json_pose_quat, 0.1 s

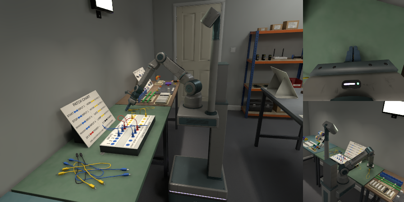R 671 -24 16, 52 24 -82, 42 -91 0, 2. Base. Camera 36 1477 639, 24 -92 -32, -97 -23 -5
{"arm": {"position": [0.671, -0.024, 0.016], "rotation": [0.064, -0.932, -0.204, -0.294], "gripper": 0.002}, "base": [0.000, 0.000, 0.000]}

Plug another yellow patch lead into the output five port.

{"arm": {"position": [0.671, -0.024, 0.015], "gripper": 0.000}}
